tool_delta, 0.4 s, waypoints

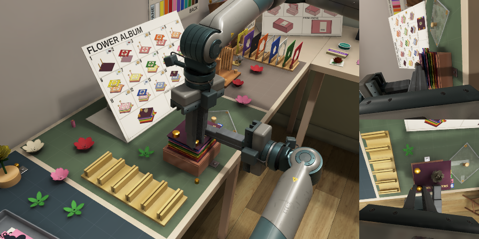R 53 529 632, 1 100 -1, 75 0 66, 19. L 89 533 677, -79 10 61, 9 100 -5, 0. Base. Camera 631, 1 59 81, 100 -2 0

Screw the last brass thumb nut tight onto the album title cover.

R501500500500500532494 L500506501498500500500 B500500500
